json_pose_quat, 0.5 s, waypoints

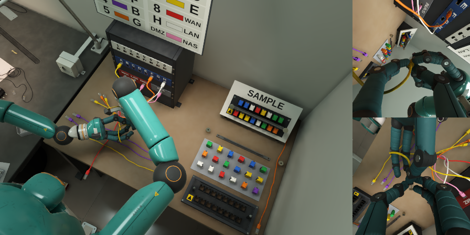R 509 -67 175, 0 0 -100, 69 72 -1, 7, tips 0 -13 145, 12 12 146, -12 11 147. L 492 -57 168, 63 -77 -3, 40 29 87, 12, tips 0 8 145, 12 -10 143, -12 -33 147. Base. Camera 162 -394 1171, 40 17 -90, 46 -89 3
{"right": {"position": [0.509, -0.067, 0.175], "rotation": [0.001, -0.374, -0.928, 0.003], "gripper": 0.007, "thumb": [0.000, -0.013, 0.145], "index": [0.012, 0.012, 0.146], "middle": [-0.012, 0.011, 0.147]}, "left": {"position": [0.492, -0.057, 0.168], "rotation": [0.695, 0.591, 0.406, 0.060], "gripper": 0.012, "thumb": [0.000, 0.008, 0.145], "index": [0.012, -0.010, 0.143], "middle": [-0.012, -0.033, 0.147]}, "base": [0.000, 0.000, 0.000]}

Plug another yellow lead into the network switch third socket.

{"right": {"position": [0.510, -0.067, 0.175], "rotation": [0.001, -0.374, -0.927, 0.003], "gripper": 0.012, "thumb": [0.000, -0.016, 0.146], "index": [0.012, 0.015, 0.147], "middle": [-0.012, 0.014, 0.147]}, "left": {"position": [0.490, -0.057, 0.166], "rotation": [0.694, 0.592, 0.406, 0.060], "gripper": 0.000, "thumb": [0.000, -0.009, 0.137], "index": [0.012, 0.010, 0.131], "middle": [-0.012, -0.032, 0.146]}}
